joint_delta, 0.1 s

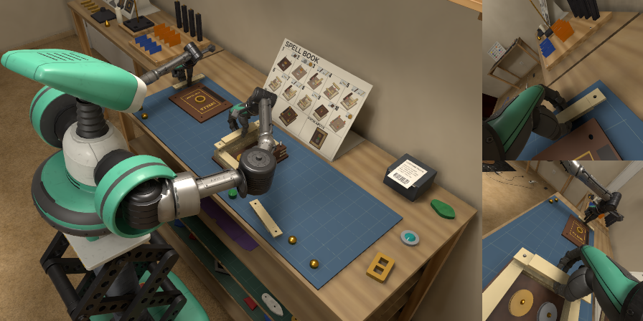R joints 89 19 -86 69 109 -63 -46, 544 50 93, 0 0 -100, 0 100 0, 25, tips 15 26 124, 24 66 125, 7 66 125, -10 41 64, -21 39 57. L joints 69 28 -29 35 2 -88 82, 625 517 27, 0 1 -100, 0 -100 -1, 24, tips 15 -27 125, 23 -65 125, 7 -66 125, -10 -40 62, -21 -39 56. Torso joints 257. Base. Camera -193 -859 1081, 46 56 -70, 77 -63 0

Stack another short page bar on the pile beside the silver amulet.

R489494500487500500492497t500502500i500499500m500499499r500500500l500500500 L501499500498500501500485t500497500i501501499m499502500r500500501l500500500 B500500500
